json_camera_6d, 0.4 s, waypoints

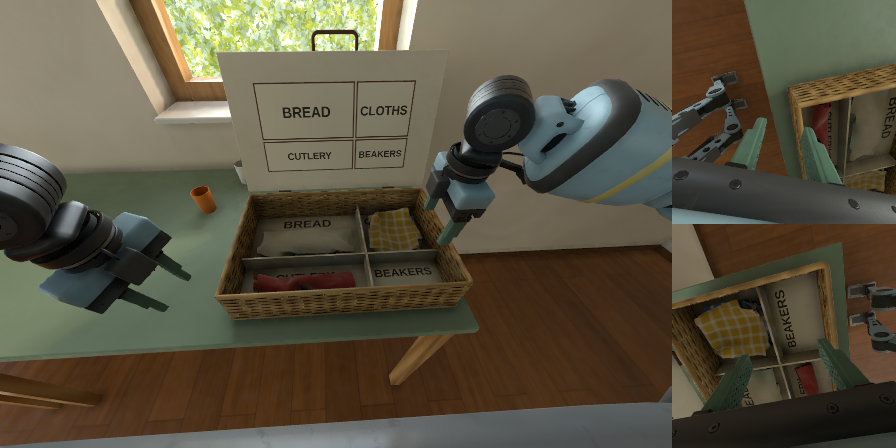R 199 -6 441, -1 63 78, 5 78 -63, 77. L -263 103 354, 14 61 78, 33 -77 54, 41. Base. Head -3 46. Camera 533, 0 -70 -72
{"right": {"position": [0.199, -0.006, 0.441], "rotation": [0.999, -0.033, 0.034, 0.047, 0.779, -0.626], "gripper": 0.077}, "left": {"position": [-0.263, 0.103, 0.354], "rotation": [-0.932, -0.184, 0.313, 0.335, -0.770, 0.543], "gripper": 0.041}, "base": [0.000, 0.000, 0.000], "head": [-0.051, 0.797]}

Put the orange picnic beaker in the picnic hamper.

{"right": {"position": [0.176, 0.013, 0.425], "rotation": [0.994, 0.105, -0.024, -0.097, 0.776, -0.624], "gripper": 0.086}, "left": {"position": [-0.263, 0.100, 0.356], "rotation": [-0.978, -0.011, 0.210, 0.136, -0.796, 0.590], "gripper": 0.085}, "base": [0.000, 0.000, 0.000], "head": [-0.050, 0.795]}
